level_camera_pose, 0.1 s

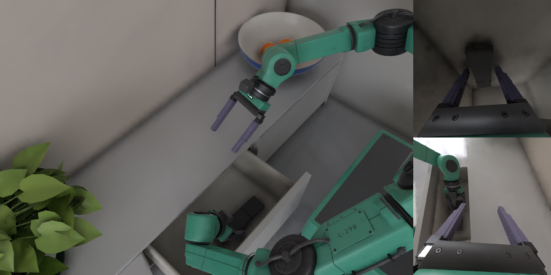R 36 734 534, -56 72 -42, -60 0 80, 76. L 59 981 394, 39 85 36, -68 0 73, 62. Camera 1069, -2 81 59, 100 2 0
R509684383444572458440500580076 L515745348539585536432500573062

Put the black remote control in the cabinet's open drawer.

R509684384444572458440500580076 L515744348539585536432500573062
